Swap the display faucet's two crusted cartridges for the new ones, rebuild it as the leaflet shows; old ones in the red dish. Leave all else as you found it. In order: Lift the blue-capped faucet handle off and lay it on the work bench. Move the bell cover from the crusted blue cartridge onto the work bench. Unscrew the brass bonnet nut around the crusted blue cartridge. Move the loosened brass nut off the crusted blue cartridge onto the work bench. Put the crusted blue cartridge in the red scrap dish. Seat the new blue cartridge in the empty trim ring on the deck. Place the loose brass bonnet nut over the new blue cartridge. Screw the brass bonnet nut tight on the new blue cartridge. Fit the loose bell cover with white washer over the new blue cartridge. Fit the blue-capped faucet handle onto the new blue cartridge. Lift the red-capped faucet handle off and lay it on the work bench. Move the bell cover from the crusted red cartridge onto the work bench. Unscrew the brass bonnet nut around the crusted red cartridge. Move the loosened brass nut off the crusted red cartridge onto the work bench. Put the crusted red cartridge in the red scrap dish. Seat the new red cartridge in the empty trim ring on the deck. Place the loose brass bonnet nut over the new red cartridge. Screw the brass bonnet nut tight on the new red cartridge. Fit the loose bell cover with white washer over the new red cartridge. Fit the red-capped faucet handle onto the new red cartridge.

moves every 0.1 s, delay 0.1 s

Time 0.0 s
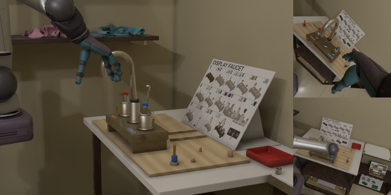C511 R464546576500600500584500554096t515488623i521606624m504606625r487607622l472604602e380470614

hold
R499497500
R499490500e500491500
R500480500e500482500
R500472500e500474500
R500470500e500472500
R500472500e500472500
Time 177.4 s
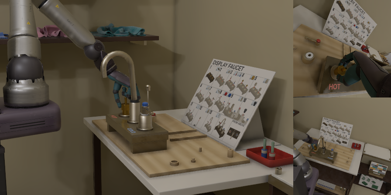C511 R483583654500600500600500495027t513524624i524565625m506567625r490543556l478542551e392471643

R500500499500502500500
hold
hold
Rt504518496i498492498m500491497
Rt502508499i499496499m500496499
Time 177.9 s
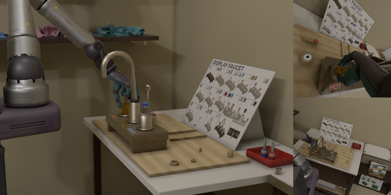C511 R483583654500600500600500493027t513524624i524565625m506567625r490543556l478542551e391471644

Rt500499500i500501500m500501500
Rt500498500i500502500m500503500
Rt500496500i500504500m500504500
Rt500495500i500508500m500506500r500499502l500499501
Rt501497500r500498506l501498506
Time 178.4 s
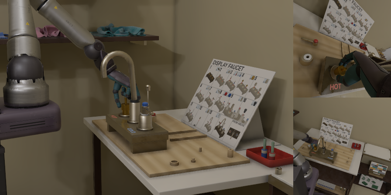C511 R483583655500600500600500493034t513520624i524568625m506571626r490543556l478542551e391471644

Rt501500500r500499504l500499504
Ri500501500r500497504l500499503
R499499494498500499500t501501500r500498504l501498503
R498500488494500497500
R497500482491500496500l501499502
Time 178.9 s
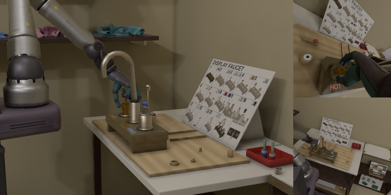C511 R483583653501600498600499493040t515519624i524574625m506575626r490539564l479538557e390472645

R497500480489500496500r500501502l500500501
R505500483491500497500
R516500489l500501501
R518500503
R512500520
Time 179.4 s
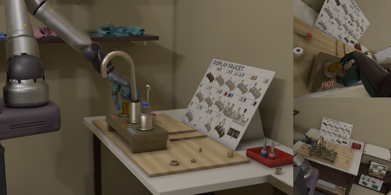C511 R485584647505599487600495494040t515519624i524574625m506575626r490540566l479539559e388477651

R505500532l500500501
R504499539
R492499534t509504501
R473499522t512512501
R467500496t507511500
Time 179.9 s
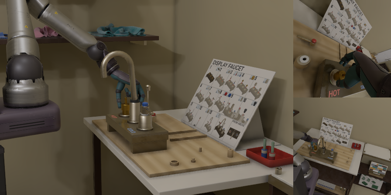C511 R486584659505599487600494494044t514515625i524574625m506575626r490540566l478539560e383482655

R474499474t500503500
R487499461t498499500
R491500454m499492499
R506501463m499488498
R527501481i497489499
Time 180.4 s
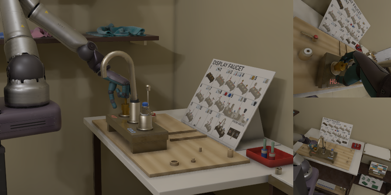C511 R478583649505599487600494494044t516520625i525583626m506575626r490540566l478539560e380478648

R536500505i498491499m500500499
R526500523i500498500m500502500
R511499533i500501500
R505499538
R492498533t508505500i500501500
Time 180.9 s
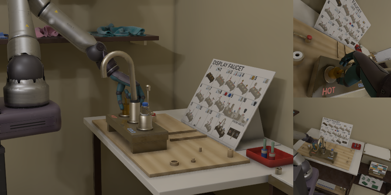C511 R486584653504599486600495494046t507512624i523573625m506574625r490540566l478539560e387480654

R474499521t511512499
R467500496t506511499
R474500474t500502500
R487499461t498499500
R491500453m499493499
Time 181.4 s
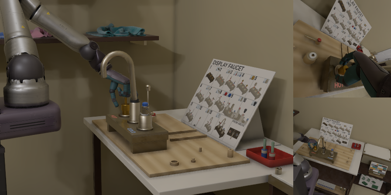C511 R479583657505599487600494494042t517521624i524575625m508583627r490540566l478539560e379480651

R505501463m498489498
R527501481t499499500i498489499
R535500505i499492499m500499500
R526500523i500499500m501501500
R512499533
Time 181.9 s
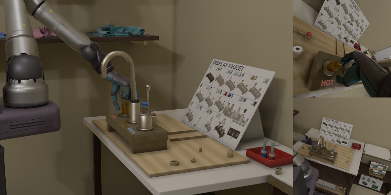C511 R486584649504599487600495494039t513519624i523572625m506573625r490540566l478539560e388477652

R505499538m500501500
R492498533t508505500i500501500
R473499521t511512500
R467499496t506511500
R475500474t501502500
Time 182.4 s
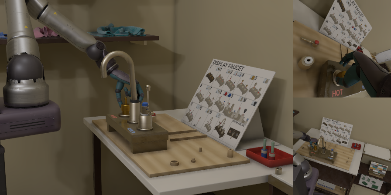C511 R481584660505599487600494494038t517521624i523574625m506574625r490540566l478539560e380482654

R487499461t498499500
R491501453
R505501463m499489499
R527501480i498489499
R536500505i499492499m500499500
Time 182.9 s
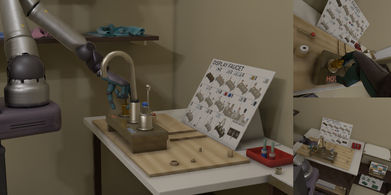C511 R479584647505599487600494494040t515520624i524576625m506573625r490540566l478539560e383477649

R526500523i500499500m500502500
R511499534
R505499538
R492498533t509505501
R474499521t512512501
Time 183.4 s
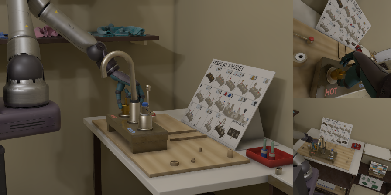C511 R487584657504599486600495494050t509509624i524573625m506574625r490540566l478539560e387481655

R467500496t506511500
R474500474t500502500
R487499461t498499500
R490501453m498493499
R490501461m498489498
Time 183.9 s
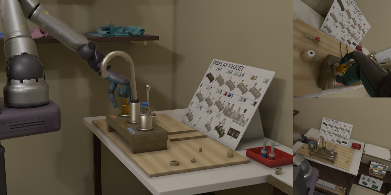C511 R479583654505599487600494494045t516521625i525581626m507581626r490540566l478539560e379478649

R491501476i498489500
R496500491i499490500m500499500
Ri500498500m501501501
Ri500501500
Rm500501500
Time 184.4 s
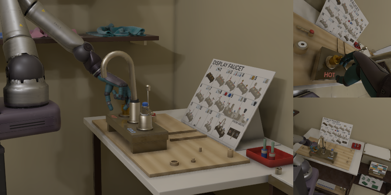C511 R476584646505599487600494494038t515520625i524572626m506573625r490540566l478539560e378477647

hold
R501500499
R516499501
R536499503
R539499513
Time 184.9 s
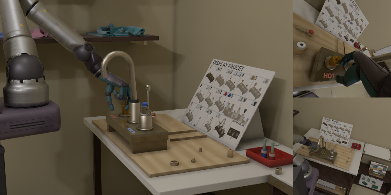C511 R480584646505599487600494494039t515520625i524573626m506574625r490540566l478539560e383477649

R526500524
R511500534
R505499539
R492499534t509504500
R473498522t513512500
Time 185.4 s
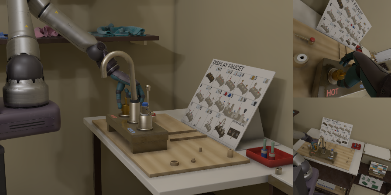C511 R487584658505599487600495494047t511512625i524573626m506574625r490540566l478539560e387481655

R467499496t507511499
R474499474t501502500
R487500461t498499500
R491501454
R506502463m499490498
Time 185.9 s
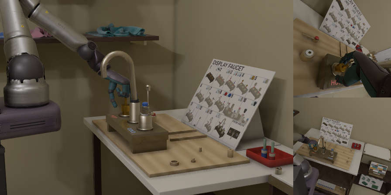C511 R479583652505599487600494494045t516520624i526583626m506577626r490540566l478539560e379478649

R527501480i498490499
R535500505i499492499m500499500
R526500523i500499499m500501500
R511500533i500501500
R505499538m500501500
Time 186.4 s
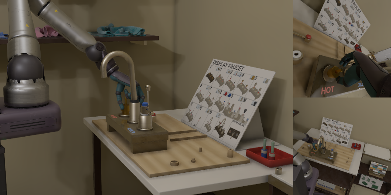C511 R487584651504599486600495493043t507515624i524573625m506574625r490540566l478539560e388478653

R492498533t509505501
R474499522t512512500
R467500496t507511499
R474499475t501502500
R487499461t498499500
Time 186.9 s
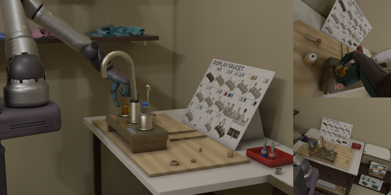C511 R479583657505599487600494494042t517521624i524574625m507583626r490540566l478539560e379481652

R491501454m499493499
R506501463m499489499
R527501478t499499500i497489499m500493499
R535500504i499492499m500499500
R526500523i500499500m500502500
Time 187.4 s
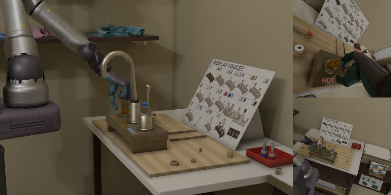C511 R484584647505599487600495493038t515520624i524573625m506572625r490540566l478539560e387476650

R511500534
R505499538
R492499534t510503501
R473499522t516510501
R468500498t513513500
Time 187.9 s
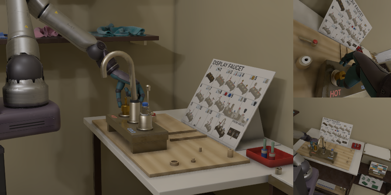C511 R483584660505599486600495494040t516519624i524574625m506574625r490540566l478539560e384481655

R475499475t502503500
R487499461t498499500
R491501454t496498500m499494499
R499501470505501503500m498489498
R511502498511501505500i497490500m499493499
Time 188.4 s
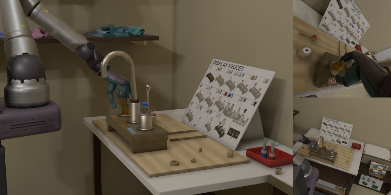C511 R478584649505599488600495494043t515520624i525582626m506574625r490540566l478539560e380477648

R518500518513501505500i498489499m500499500
R516499518i499491499m501501500
R507499508505500502500
Ri500499500m500501500
R500499498501500500500i501503500
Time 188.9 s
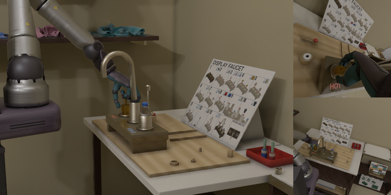C511 R482584654500600500600500493037t515520624i523570625m507573625r490540566l478539560e391471644

hold
Ri501503500
hold
Rt500505500i500496500m500496500
R500501499i500496500
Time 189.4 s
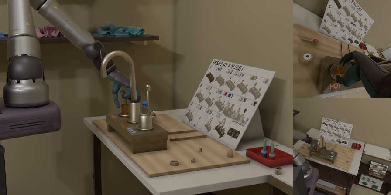C511 R482584654500600500600500493037t515521624i524573625m506573625r490540566l478539560e391471644

R500503499i500496500m500496500
Rt500499500i500497500m500496500
Ri500496500m500496500
Rm500501500
Rt501508499i499498500m500497499l501500499
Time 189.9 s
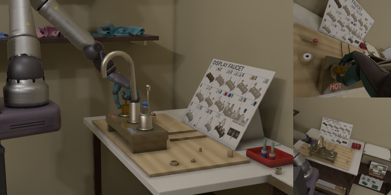C511 R483584654500600500600500493031t515522624i524568625m506569625r490540566l478539560e392472645

Rt502520495i499493498m500492497r500500497l501500497
R499500499500502500500t502523494i499491497m500490497
R500499499500510500500i499489497m500489496r500500497l501500497
R500499499500519500500t502522494i498489497r500500497l501500497
R500499499500526500500t503523493i498489497m499489496
R500499499500528500500t505526492i498488497m499487496r500500497l500500498
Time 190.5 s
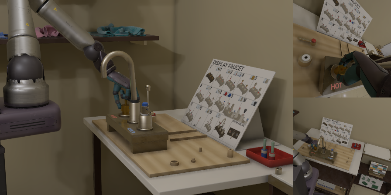C511 R482585654500600500598500480027t513525624i524567625m507568625r490540561l479539555e387477651

R500499498500529500500t507529490i498487496m499485494r500500497l500500498
R500499498500526500500t508530490i498487496m499484494
R499499497500518500500r500501498l500501498
R499499497t509529489m498483493
Rr499501498l500501499
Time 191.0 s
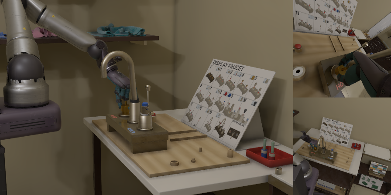C511 R483584655500600500586500448026t511526624i525565625m507569625r490540558l479540552e381487660

hold
hold
Rt508526492i497489497m500485494r500501499l500501500
Rt503512498i498495499m500493498r500501500
Rt500499500i499500500m500501500r500499500l500499500
Rt500497500i500502500m500503500r500499500l500499500
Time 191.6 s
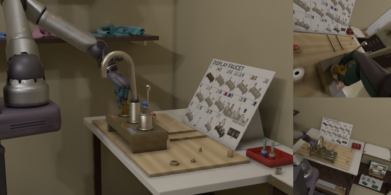C511 R482584654500600500585500447027t513525624i525567625m505568625r490542557l478541551e381488660

Rt500496500i500504500m500505500
Rt501488500i500513500m500512500r500500503l501500502
R500500499t502482500i500520500m501516500r500499504l501499505
Rt502486500i499515500r500501505l501499504
Rt501493500i499507500r500500505
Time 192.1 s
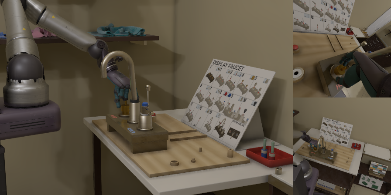C511 R482584654500600500585500447059t514510624i525584625m506584625r490540560l479539555e382488660

Rr500500504l500500502
Rr500499503
Rt501500500r500500502l500500502
hold
Rl500500502
hold
R500492498
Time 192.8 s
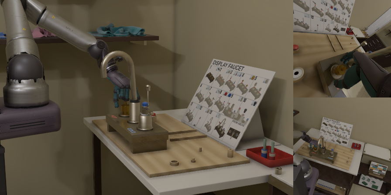C511 R482585654500600500585500447066t515506624i524588625m506587625r490540566l478539559e382488660

R500482498
R500469502501497500500l501500500
R500460507500493500500
R501462520500489500500
R502472532500486500500
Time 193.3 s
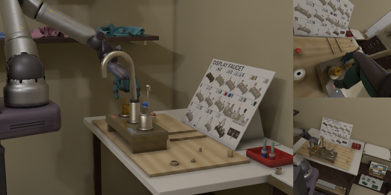C511 R483573656500600500588500452066t515506624i524588625m506587625r490540566l479539559e378482654

R503491544500483500500
R503509551500481500500
R503525551500480500500
R503535549501480500500
R502543541501481500500
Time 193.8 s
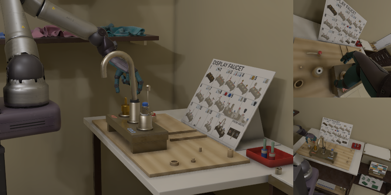C511 R484576677500600499597500477066t515506624i524588625m506587625r490540566l479539559e382483656

R502547532501483500500
R501543521501488500500
R500534511
R500521504
hold
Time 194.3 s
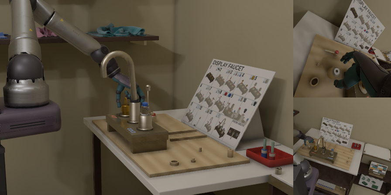C511 R485592686500600500600500493066t515506624i524588625m506587625r490540566l479539559e389488663

R500503499
hold
hold
R499505498t500506500i500495500m500495500
R499511498
R499519498t500506500i500495500m500495500
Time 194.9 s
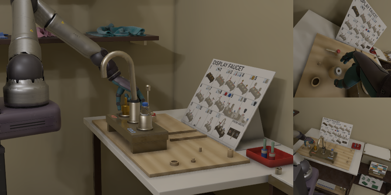C511 R485595686500600500600500493058t515510624i524584625m506583625r490540566l479539559e390489664

R499524499t500505500i500495500m500495500
R500523499t500504500i500495500m500495500
R500518499t500504500i500495500m500495500
R500510498t500504500i500495500m500495500
Rt500504500i500495500m500495500
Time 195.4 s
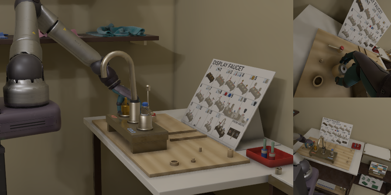C511 R485603686500600500600500493045t515516624i524576626m506576625r490540566l479539559e392494668

Rt500504500i500495500m500495500
Rt500499500i500495500m501500500
Rt500505499i500498499m500498499
Rt500513498i499496499m500495498r500500497l500500498
Rt501518497i499493499m499492498
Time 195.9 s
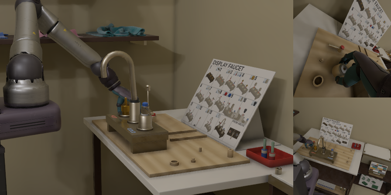C511 R484604686500600500600500493040t515518624i524573625m506573625r490540565l479539559e392494668

R500499499i499492499r500500497l501500497
R500495499t501517497i499491498m500491498r500500497
R500489499i499491498r500500497l501501498
R500477498r500500497l500500498
R499465496r500500497l500500498
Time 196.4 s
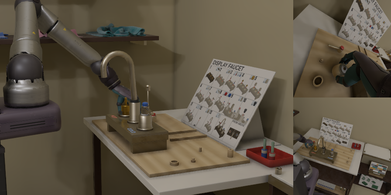C511 R485601686500600500600500493038t515519624i524573625m506573625r490540560l479540555e391492667

R499453490
R499446484r500501498l500501498
R499444476500499500500
R498447468
R498452460r499501499l500501499
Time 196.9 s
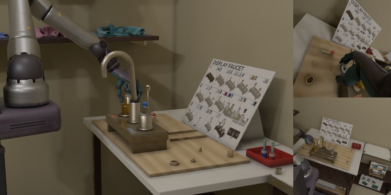C511 R484578678500600500600500494038t515519624i524573625m506572625r490541558l479540552e387479654

R497457454
R497465449
R496473447r500501499l500501499
R497487452
R497499462
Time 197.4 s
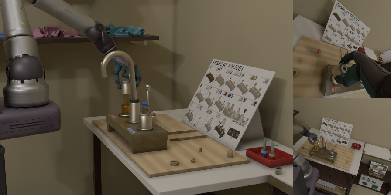C511 R483566660500600501600500494038t515519624i524573625m506572625r490542556l478542551e383468635

R499512477
R499519488
R500520495
R500516498
R500510499
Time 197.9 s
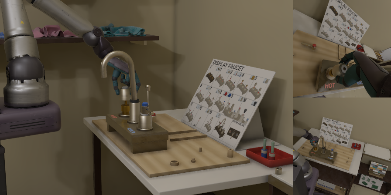C511 R482573654500600500600500494038t515519624i524573625m506572625r490542556l478542551e386468636

hold
hold
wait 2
R500501499
R501503499
R501505498
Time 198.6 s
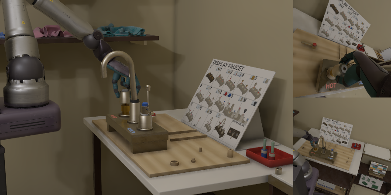C511 R482574654500600500600500494038t515519624i524572625m506572625r490542556l478542551e387468637

R501506498
R501506498
R500506499
R500506499
R500506499
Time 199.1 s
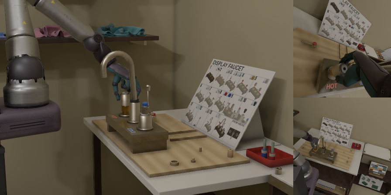C511 R483577654500600500600500494038t515519624i524572625m506572625r490542556l478542551e388469639

R500506499
R500506498
R500506498
R500506499
R500507499
